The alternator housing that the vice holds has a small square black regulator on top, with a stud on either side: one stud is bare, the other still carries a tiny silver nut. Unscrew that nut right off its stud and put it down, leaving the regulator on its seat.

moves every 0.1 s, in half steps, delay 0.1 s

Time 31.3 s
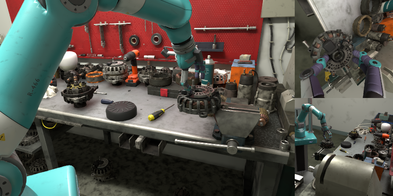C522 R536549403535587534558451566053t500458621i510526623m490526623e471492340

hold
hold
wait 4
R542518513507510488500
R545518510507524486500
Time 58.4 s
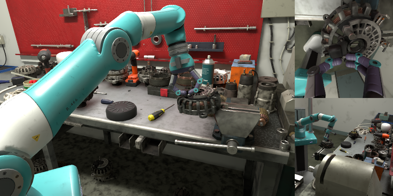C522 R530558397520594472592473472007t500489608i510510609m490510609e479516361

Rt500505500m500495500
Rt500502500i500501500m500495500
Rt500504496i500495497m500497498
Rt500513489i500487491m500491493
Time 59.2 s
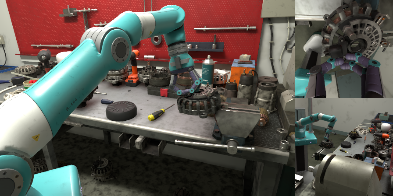C522 R530558397520594472592472472000t500494608i510510610m490494601e479516361

Rt500522478i500475482m500493497
Rt500523477i500474481
hold
R503502497499498502500
R503502497499492502500t500523476i500473480m500493496
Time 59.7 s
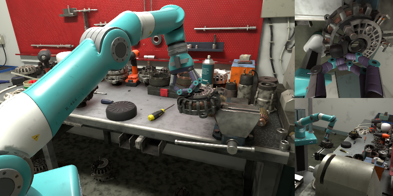C522 R529558397519594472592473473000t500494609i510511611m490493601e479516361

R503502497499484502500
R503502497497482501500
R505502498498482499500
R505502498498480499500i500472478m500492495
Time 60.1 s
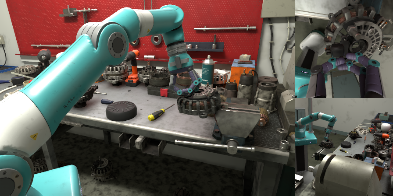C522 R529558397523594474595473486000t500495609i510511612m490493602e477512360

R505502498499480502500
R506502496499482502500
R506502496497482501500
hold
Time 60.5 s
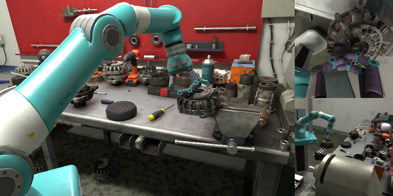C522 R529558397525594476596473498000t500495609i510510612m490491601e476509358

R506502496500496500500t500523477i500472477m500494497
hold
hold
R506502496500502500500t500519483i500477483m500496497
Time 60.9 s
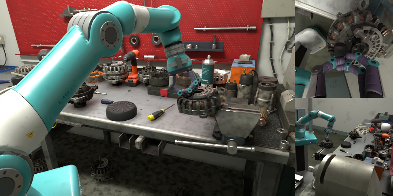C522 R529558397526594477596473499000t500495609i510511612m490490601e475508358

R508502496500504500500t500507495i500491495m500499499
R508500496500506500500t500499500i500501500m500501500
R506500496500510500500t500498500i500502500m500503501
R506502496503520497500t500497500i500504500m500504501
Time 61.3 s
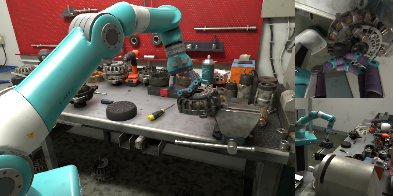C522 R530558397525594476596473495000t500494610i510510612m490490600e476509358

R503502497505528493500t500495499i500506499m500511503
R501500498505532491500t500495499i500504499m500516507
R501500498505532493500i500503499m500516508
R501500498502520494500t500499499i500503499m500513507
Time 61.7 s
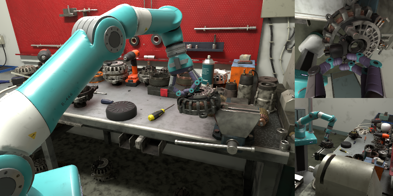C522 R530558397524593474591469473004t500488609i510512609m490502605e477511359

R501500496501508498500m500508504
hold
hold
hold
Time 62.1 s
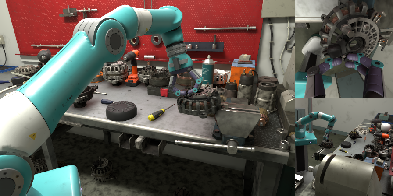C522 R530558396524593473590468470009t500489608i510514608m490509608e477511359

Rt500505500i500498501m500497501
R501502498t500506500i500496501m500496501
Rm500495500
Rt500499500i500496501m500495500
Ri500495501
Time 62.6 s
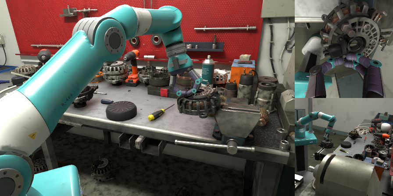C522 R530558396524593473590468470001t500492609i510510609m490504609e477511359

Ri500495500
Ri500495500
Rt500505497i500496498m500497498
Rt500515489i500489492m500489492
R500504500t500522480i500483486m500483486
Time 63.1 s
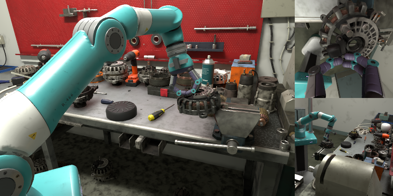C522 R530558396524593473590468470000t500491608i510508610m490500607e477511359

Rt500522478i500480484m500484487
Rt500523478i500478483m500486488
Ri500476483
Rt500522479m500487488
Rt500522479i500475482
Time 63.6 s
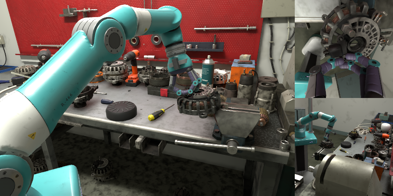C522 R529558396524593473590468470000t500494608i510510610m490495606e477511359

R508502496500498500500
R510504495499496502500
R513504494497494501500
R517504494498490499500
R520504492498490499500
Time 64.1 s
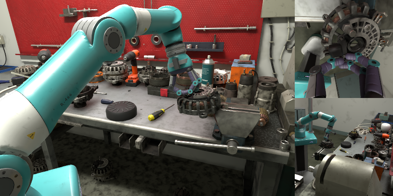C522 R530558396525593473591468473000t500493608i510510610m490495606e476510359

R524504492499490502500t500523477i500476482
R524504492499490502500
R524504492498492499500
R524504492
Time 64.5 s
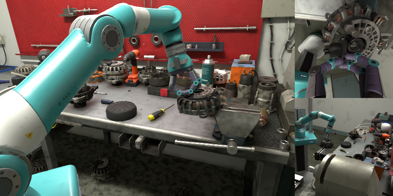C522 R530558396526593475593469480000t500492608i510509610m490494606e476510358

hold
hold
R526506493500492500500
R526506493498486499500
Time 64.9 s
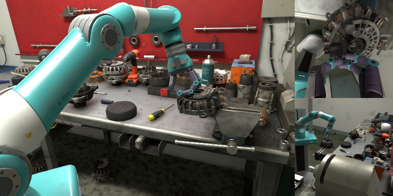C522 R530558396526593475593469481000t500492608i510509610m490493606e476509358

R526506493498484499500
R525506494498482499500
R525506496498482499500
R525506496498484499500
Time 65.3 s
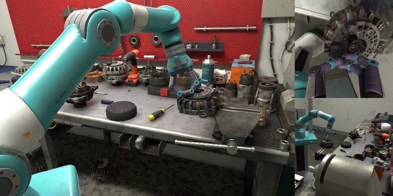C522 R530558396529593478595469495000t500492608i510508610m490493606e475506356

R524506498498488499500
hold
hold
R522506498500492500500
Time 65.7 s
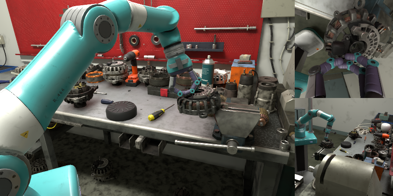C522 R530558396530593479595469500000t500492608i510508610m490493606e474506356

R520506499498484499500
R519504501498480499500
R515504499498478499500
R513504500498478499500
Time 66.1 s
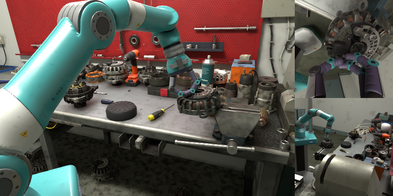C522 R531558396533593483594469514000t500492608i510508610m490493606e473502354

R508504501497480501500m500489488
R508504501499488502500
R508504501500496500500
hold
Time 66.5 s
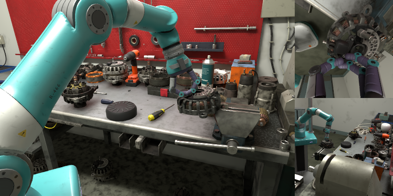C522 R531558396534593486593470523000t500493608i510509610m490493606e472501352

hold
R502502501t500514490i500487492m500494494
R500502500t500499500i500499500m500499500
R500500500t500498500i500501500m500501500
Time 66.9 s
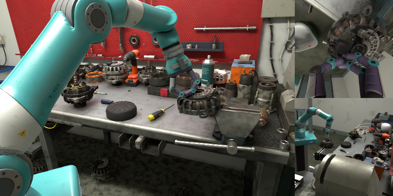C522 R530558396534593486592469523000t500493608i510509610m490494606e471500352

R500498500t500496500i500503500m500503500
R498492499t500496500i500504500m500504500
R498486499501498498500t500493500i500507499m500515501
R500484500508492490500t500495501i500503499m500516502
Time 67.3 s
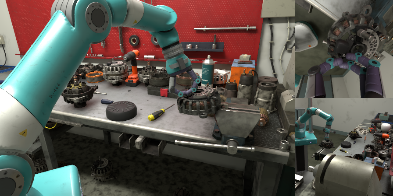C522 R530556396535593486592469523003t500488608i510513610m490499607e471500352

R501484503515488482500t500497500i500501499
R499482502520486480500m500508501
R499484504520484480500
R501486503520484480500
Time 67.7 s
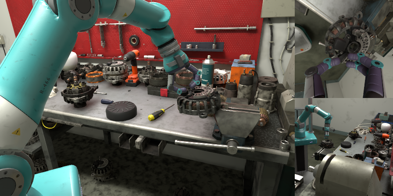C522 R530553397547588500585455527013t500485608i510514609m490512609e465491344

R501486503520486482500
R499490502513492488500
Rm500501500
hold
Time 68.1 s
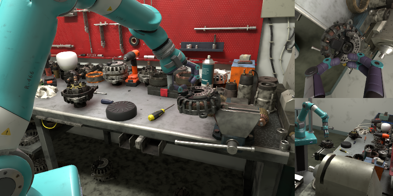C522 R530551398556582513577443528014t500485608i510514609m490513609e461488339

hold
Rt500498507i500492504m500491504
Rt500498510i500499507m500499507
Ri500501507m500501507
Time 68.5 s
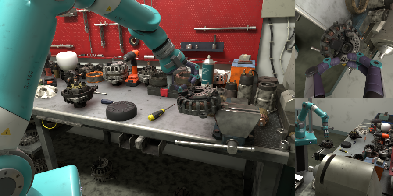C522 R531551398556582513577443528012t500484613i510511613m490510613e461488339

Rt500499505i500507507m500507507
Rt500499503i500508507m500509507
Ri500508506m500509506
Rt500499501m500506504
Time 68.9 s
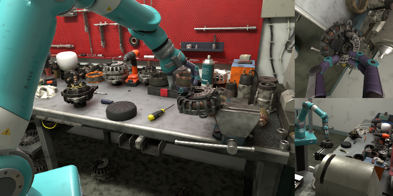C522 R531551398556582513577443528024t500482620i510520622m490520622e461488339

Rt500496502
Rt500495502
hold
hold
R501508503500504500500
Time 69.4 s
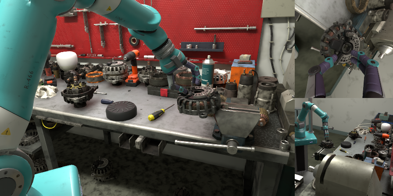C522 R531551398556582513577443528030t500477622i510522623m490522623e461488339

R505514504500506500500
R507510505500504500500
R508504503
R508500501
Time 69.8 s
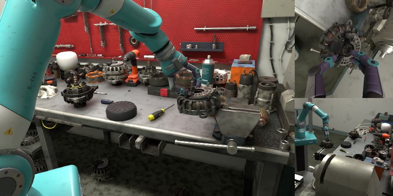C522 R532553399556582512578443526031t500477622i510522623m490522623e462489341

R508500501500496500500t500500501
R509502503500492500500
R511502504500492500500t500503501
Rt500505500
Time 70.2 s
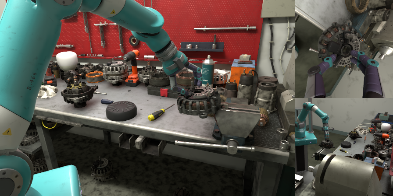C522 R533552399555582514577443529034t500474623i510522623m490522623e463489341

Rt500509499
Rt500512498
Rt500514497
R508504503t500516496
R502502501500502496500t500517494
R496498499500506496500t500517494
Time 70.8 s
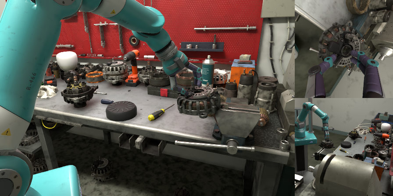C522 R532553399555582513577444529031t500476623i510522623m490522623e463489341

R496494499501506496500t500516493
R500494500501506498500t500508496
R502498501t500492503
R506500502t500487505
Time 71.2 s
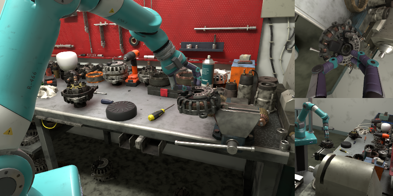C522 R532552399557582511578442525018t500489618i510522623m490522623e462489341

R508500501500498500500t500488504
R509500503500496500500t500493502
R509500503500494500500
R508500503500492500500t500498501
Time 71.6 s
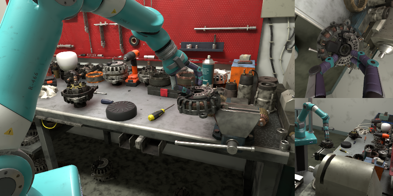C522 R533552399557582512577442527029t500479621i510522623m490522623e463489341

R504500501500494500500t500497501
R502500501t500495502
Rt500495502
Rt500494502
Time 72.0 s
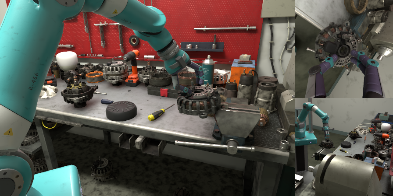C522 R534552400556582514576442530030t500478622i510522623m490522623e463489341

R498502499t500494501
R494500498500502500500t500493501
R489500496500504500500t500493500
R485502494500504500500
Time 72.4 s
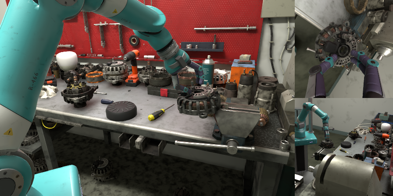C522 R533551399556582513576442529031t500476623i510522623m490522623e463489341

R487504495500504500500t500496499
R494504498500504500500t500502499
R498504499500506500500t500505500
R500504500t500505500
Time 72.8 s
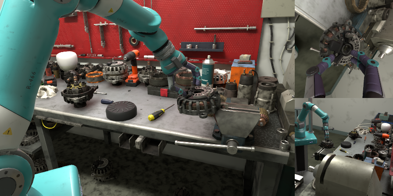C522 R531552399557581512577442526035t500473622i510522623m490522623e462489341

hold
hold
hold
R501498503
R505496504
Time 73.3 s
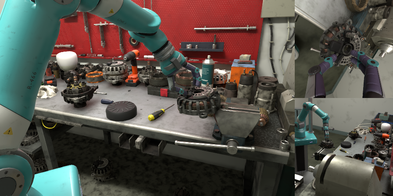C522 R531552399557581511578442526031t500476622i510522623m490522623e462489341

R508498503
R509500503
R511498504500496500500
R514500503500492500500t500501500
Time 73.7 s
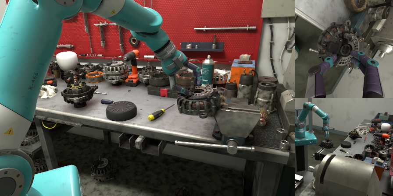C522 R533552400557582511577443527033t500475622i510522623m490522623e463489342

R512502502t500504500
Rt500508499
Rt500511498
Rt500515497
